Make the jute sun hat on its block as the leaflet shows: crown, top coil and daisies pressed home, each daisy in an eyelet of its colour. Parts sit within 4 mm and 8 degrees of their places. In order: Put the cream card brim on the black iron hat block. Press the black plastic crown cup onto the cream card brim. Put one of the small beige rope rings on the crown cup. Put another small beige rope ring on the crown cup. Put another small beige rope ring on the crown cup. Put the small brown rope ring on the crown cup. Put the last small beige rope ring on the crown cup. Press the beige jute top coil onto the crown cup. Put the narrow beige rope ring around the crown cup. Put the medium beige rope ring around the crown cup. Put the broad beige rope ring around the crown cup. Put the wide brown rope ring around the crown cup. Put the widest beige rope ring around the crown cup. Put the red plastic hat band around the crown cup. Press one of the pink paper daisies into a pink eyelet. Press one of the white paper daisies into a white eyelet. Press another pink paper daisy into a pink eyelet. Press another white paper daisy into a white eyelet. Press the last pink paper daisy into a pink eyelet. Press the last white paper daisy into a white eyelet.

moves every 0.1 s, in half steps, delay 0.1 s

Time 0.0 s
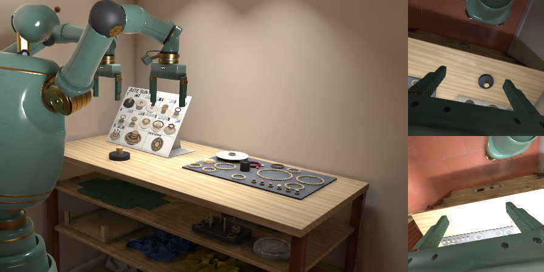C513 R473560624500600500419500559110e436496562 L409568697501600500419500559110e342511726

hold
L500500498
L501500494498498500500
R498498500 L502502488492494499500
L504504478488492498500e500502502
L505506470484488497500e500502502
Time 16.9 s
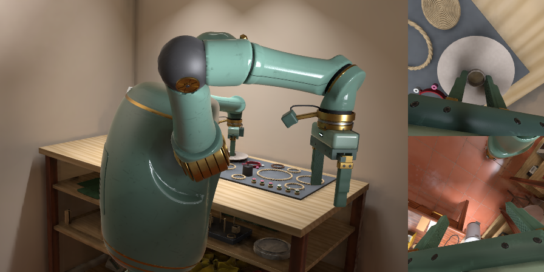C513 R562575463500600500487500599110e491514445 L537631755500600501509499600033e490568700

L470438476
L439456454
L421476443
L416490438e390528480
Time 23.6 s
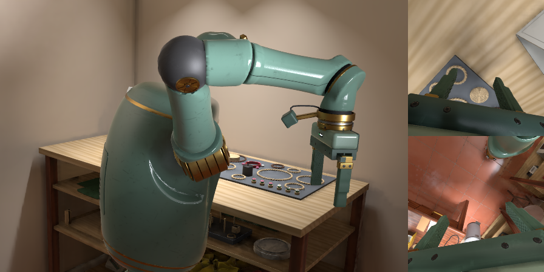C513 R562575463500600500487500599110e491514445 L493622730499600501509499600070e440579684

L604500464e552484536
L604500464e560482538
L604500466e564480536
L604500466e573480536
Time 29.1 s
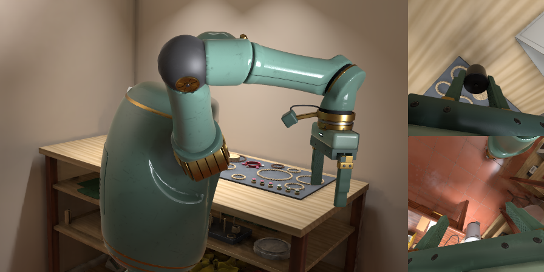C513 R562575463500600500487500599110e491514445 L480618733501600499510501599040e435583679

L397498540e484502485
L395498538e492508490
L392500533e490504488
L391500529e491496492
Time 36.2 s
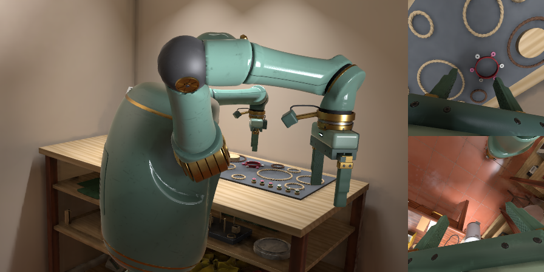C513 R562575463500600500487500599110e491514445 L563618723500600500504500600070e497565699

L610500486
L608508485
L605518485502498498500
L586538487
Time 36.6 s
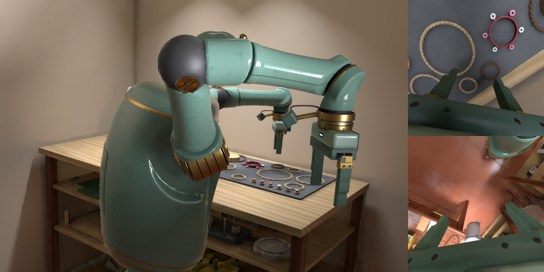C513 R562575463500600500487500599110e491514445 L586619719500600499503501600070e523564690

L562550493
L533534500
L510512502
hold
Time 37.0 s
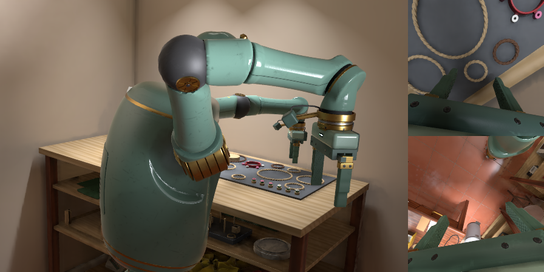C513 R562575463500600500487500599110e492514445 L598627717500600499502501600070e534568683

hold
hold
hold
L504524501
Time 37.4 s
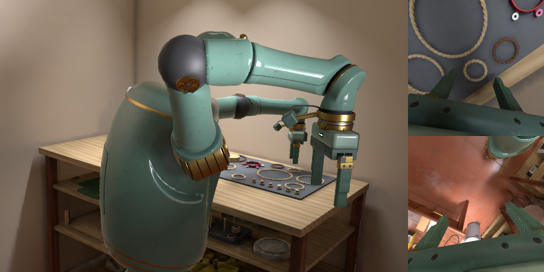C513 R562575463500600500487500599110e491514445 L598627717500600500502500600070e534568683

L510548500
L508552499
L502540500
L498522502
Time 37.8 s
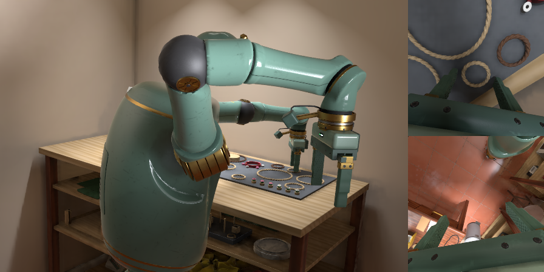C513 R562575463500600500487500599110e492514445 L599637717500600500502500600070e538574679

hold
L500500500
L500498500500500500460
L500498500500500500460
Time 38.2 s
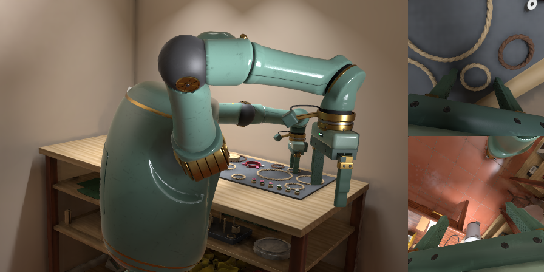C513 R562575463500600500487500599110e491514445 L599638718500600500502500600056e538574679

L500498500500500500460
L500500500500500500490
L498500500500500500490
L498498500500500500490
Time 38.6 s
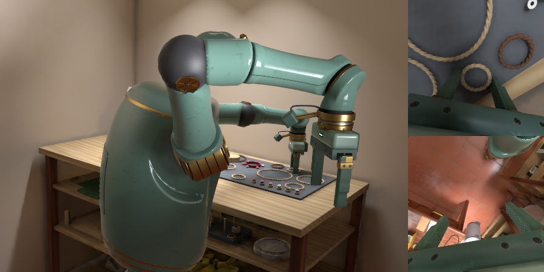C513 R562575463500600500487500599110e491514445 L599638717500600500502500600056e539574679

hold
hold
hold
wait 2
L500478500
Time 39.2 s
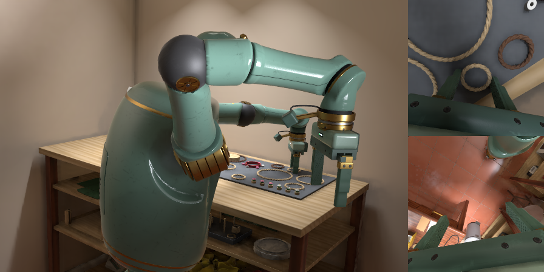C513 R562575463500600500487500599110e491514445 L599638718500600500502500600056e538574679

L498454500
L481426503
L458412506e433448555
L429430511e405454562
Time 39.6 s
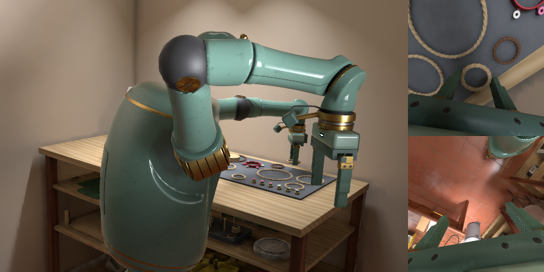C513 R562575463500600500487500599110e492514445 L595624718501600501502499600056e530566686

L402462512
L387484516
L383494515
L385498515
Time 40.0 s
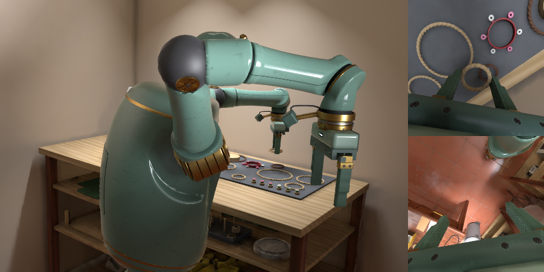C513 R562575463500600500487500599110e491514445 L573619721501600501502499600056e504564697

L385500517
L385500517
L385500517
L385500517
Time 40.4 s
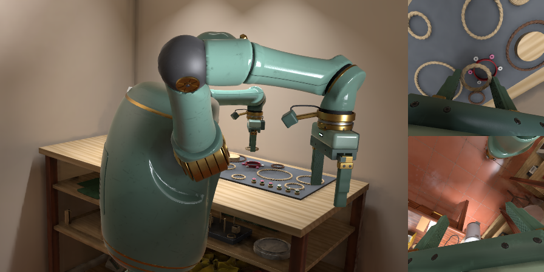C513 R562575463500600500487500599110e491514445 L549619725501600501502499600056e480567700

L385498515e405522488
L385498515e408526481
L385500517e413526474
L385500517e416524468
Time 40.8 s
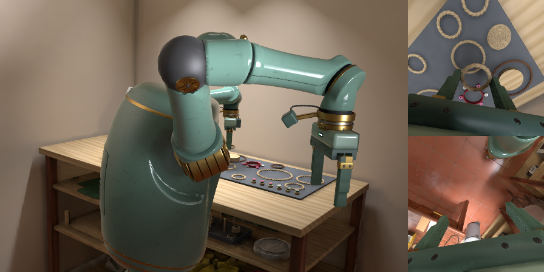C513 R562575463500600500487500599110e491514445 L524619729501600500502500600056e460572695

L385500517e423520465
L387500518e428514462
L385500517e436518462
L385498517e442518461
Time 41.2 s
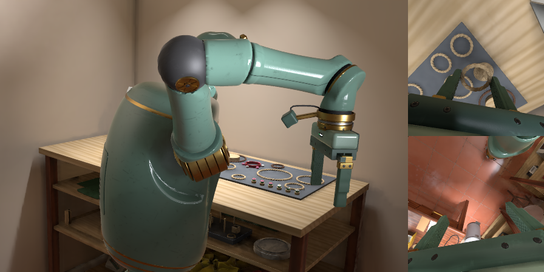C513 R562575463500600500487500599110e491514445 L500619732501600500502500600056e444577687

L387498518e446514460
L387498518e452512461
L387498518e460518462
L387500518e466514465
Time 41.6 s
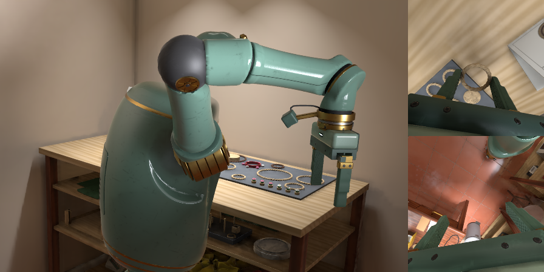C513 R562575463500600500487500599110e491514445 L475619736501600500502500600056e434580679

L387500518e473512471
L387498518e482514478
L387500516e487514483
L387500516e492512488
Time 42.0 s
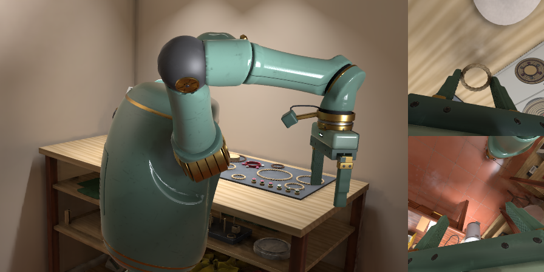C513 R562575463500600500487500599110e491514445 L451619740501600499502501600056e429583673

L387498518e499512494
L388498520502500502500
L388500520
L393506519
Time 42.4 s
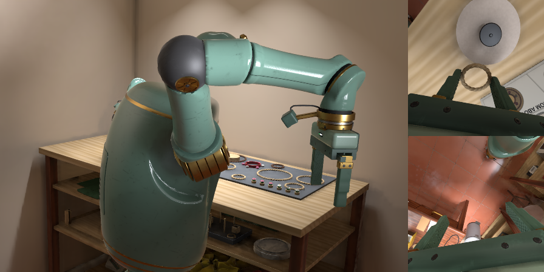C513 R562575463500600500487500599110e491514445 L426619743501600499502501600056e430584674

L406512515
L443516510
L479514504
L498506502
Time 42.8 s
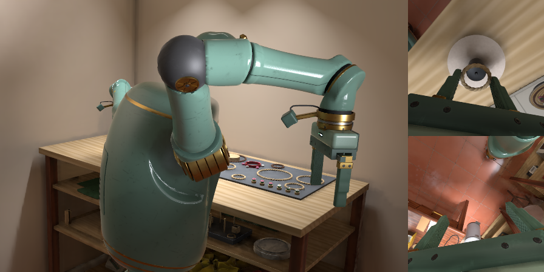C513 R562575463500600500487500599110e491514445 L413622745500600499502501600056e433582677

hold
hold
hold
L500508500
L500516500
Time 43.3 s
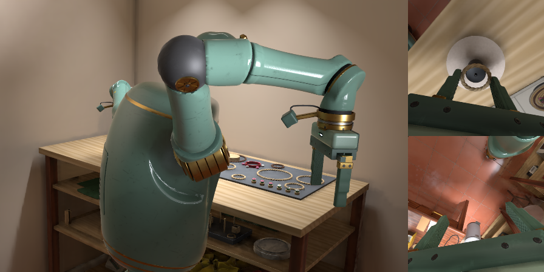C513 R562575463500600500487500599110e491514445 L413623745500600500502500600056e433583677

L500520500
L500518500
L500518500
L500520500
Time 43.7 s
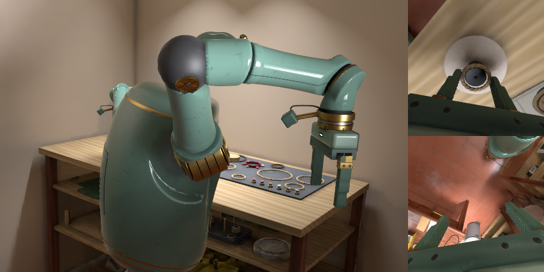C513 R562575463500600500487500599110e491514445 L413627745500600500502500600056e433585677

L498536500
L498548500
L500534500
hold
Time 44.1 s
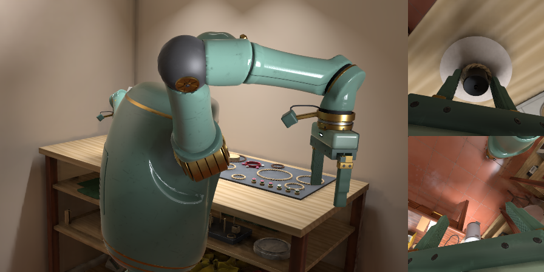C513 R562575463500600500487500599110e491514445 L413635745500600499502501600056e434589676

hold
L500500500500500500514
L500500500500500500513
hold
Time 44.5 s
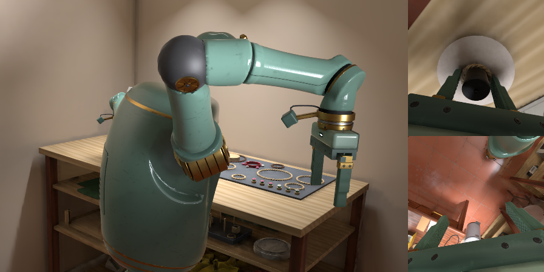C513 R562575463500600500487500599110e491514445 L413635745500600500502500600070e434589676

hold
L498496500
L500480500
L500460500
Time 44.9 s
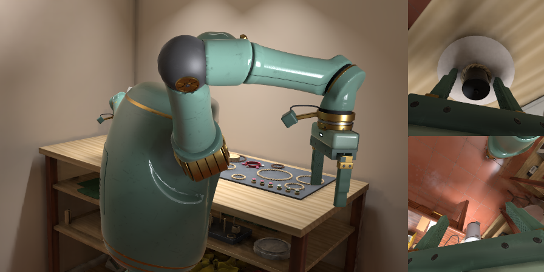C513 R562575463500600500487500599110e491514445 L413634745500600500502500600069e434588676

L500444500
L506438501
L540442505e503488505
L574454508
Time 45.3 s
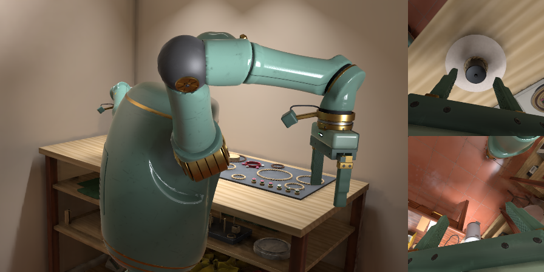C513 R562575463500600500487500599110e491514445 L417621746500600500502500600069e433583677

L596474510
L604492509
L609500506
L609502502e510498510
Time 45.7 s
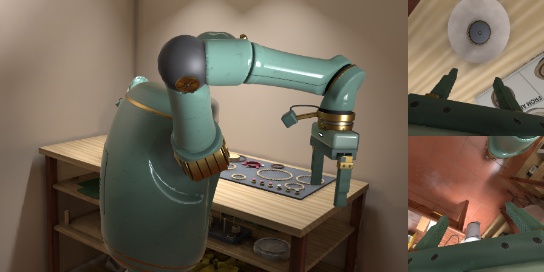C513 R562575463500600500487500599110e491514445 L438618748499600500502500600069e434583678

L610502490e509500508
L608502477e502496502
L604502466e498494500
L601500458e498492500
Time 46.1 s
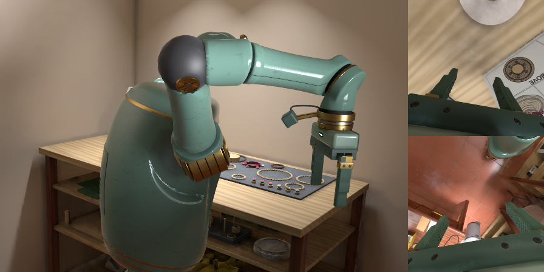C513 R562575463500600500487500599110e491514445 L461618744499600501502499600069e435583679

L599500451e498486502
L597502447e501486504
L594502442e505486507
L591502437e508488510
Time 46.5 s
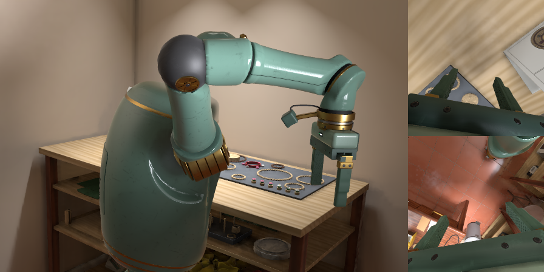C513 R562575463500600500487500599110e491514445 L482618733499600501502499600069e435580680

L591500436e514482515
L588500433e517482517
L586502430e525486521
L586500430e528484524
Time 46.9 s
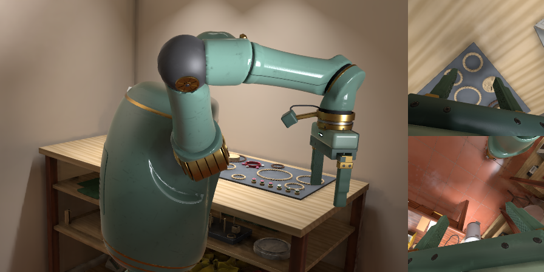C513 R562575463500600500487500599110e491514445 L501618719499600501502499600069e439576684

L586500430e541480530
L586500429e545484531
L586502429e553486532
L586504430e563486534
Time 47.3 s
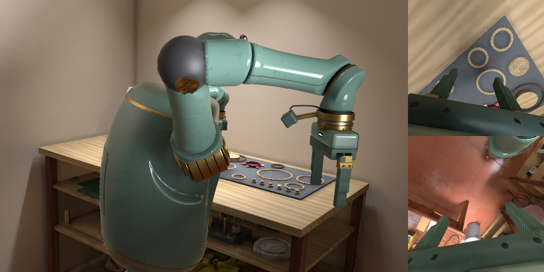C513 R562575463500600500487500599110e491515445 L519618704499600501502499600069e449572690

L584508432e571486533
L579518433
L565538445
L548550462498500498500
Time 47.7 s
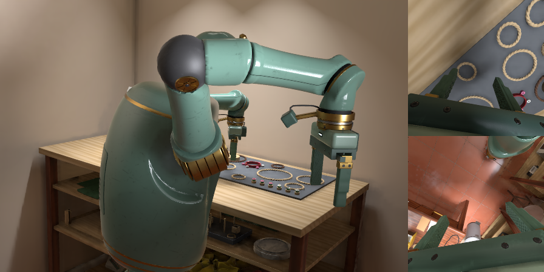C513 R562575463500600500487500599110e491514445 L536623690499600501502499600069e464569697

L524536480
L507512493
hold
hold
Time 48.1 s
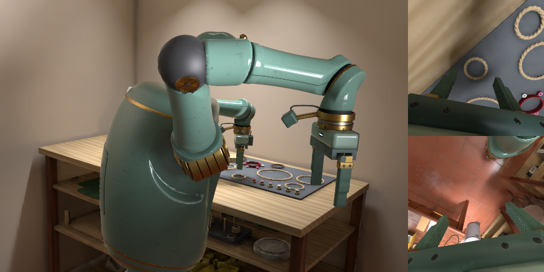C513 R562575463500600500487500599110e491514445 L539627688500600500502500600069e467569698

L502526500
L502552500
L500554500
L500540500
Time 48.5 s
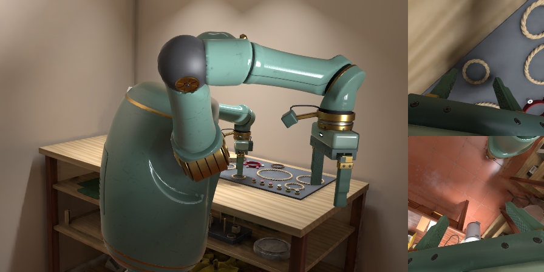C513 R562575463500600500487500599110e491514445 L540636688500600500502500600069e469569698

L500520500
L498506500
hold
L500500500500500500460
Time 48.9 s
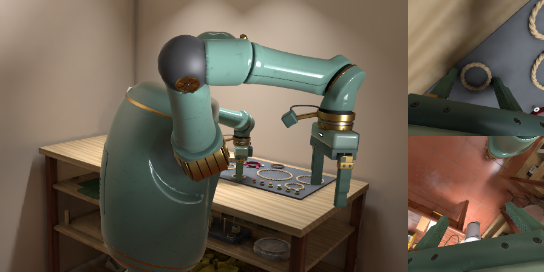C513 R562575463500600500487500599110e491514445 L540638688500600500502500600069e469569698

L500500500500500500460
L500498500500500500460
L498498500500500500490
L498498500500500500490
L500500500500500500490
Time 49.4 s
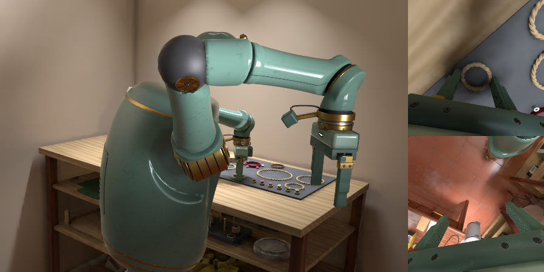C513 R562575463500600500487500599110e491514445 L540639688500600500502500600056e469569698

hold
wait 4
L500478500
L498454502e490504500
L486428510e477506494
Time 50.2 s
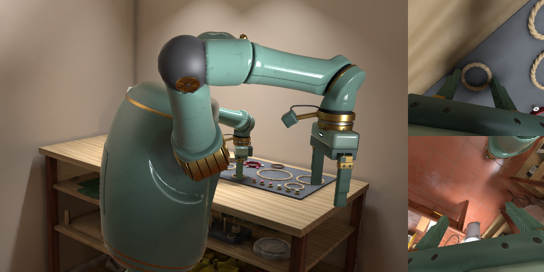C513 R562575463500600500487500599110e491514445 L540635688500600500502500600056e468570698

L474414522
L450432542
L428460558
L416482568e426512470
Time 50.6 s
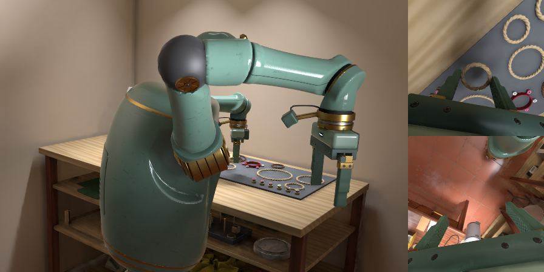C513 R562575463500600500487500599110e491514445 L532620694501600500502500600056e457570694

L414494570e433518467
L414500570e439520466
L414500570e443520465
L414500571e455514469
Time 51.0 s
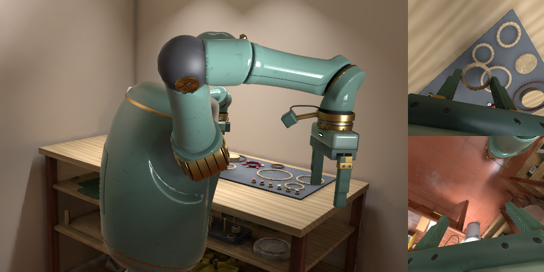C513 R562575463500600500487500599110e491514445 L513619709501600499502501600056e443575687

L412500571e461518470
L412498571e468518474
L412498569e474516477
L410500567e481512482
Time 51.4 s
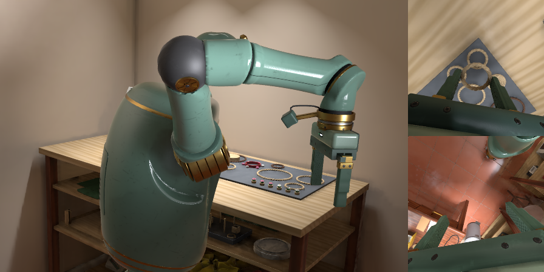C513 R562575463500600500487500599110e491514445 L495619724501600499502501600056e437578681

L409500564e486516485
L406500560e490516488
L402500557e494514491
L401500553e499518494
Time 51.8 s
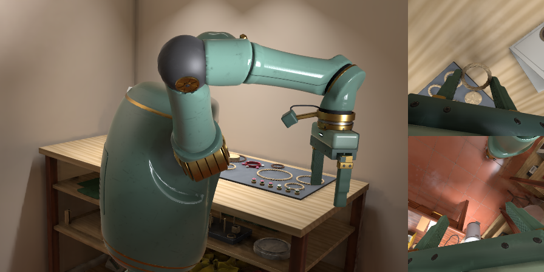C513 R562575463500600500487500599110e491514445 L475619737501600499502501600056e435581679

L398500548
L395498540
L393498531e502508500
L391498518e497512495
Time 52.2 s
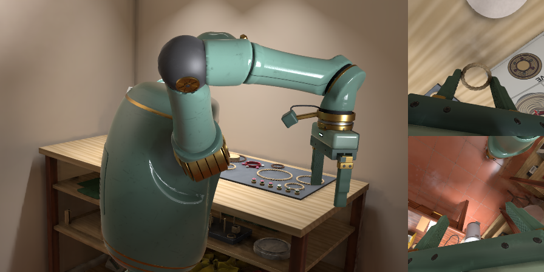C513 R562575463500600500487500599110e491514445 L453619746501600499502501600056e435583679

L389500506e494508489
L387498495e488500488
L388500491e492498490
L394506491502500502500
